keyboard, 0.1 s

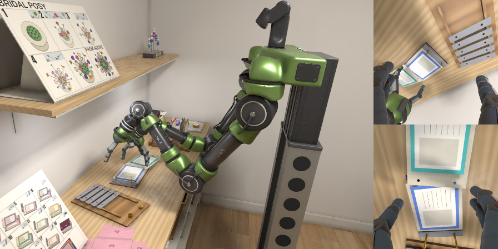R -225 690 1250, -3 100 3, 98 4 -22, 116, tips 0 -66 147, 12 66 148, -12 67 148. L -237 564 1055, -6 96 26, -87 7 -49, 126, tips 0 79 144, 12 -78 145, -12 -78 144. Base. Camera 760, 2 36 93, 100 -6 0

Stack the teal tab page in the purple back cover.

R> z3 L> f2 s1
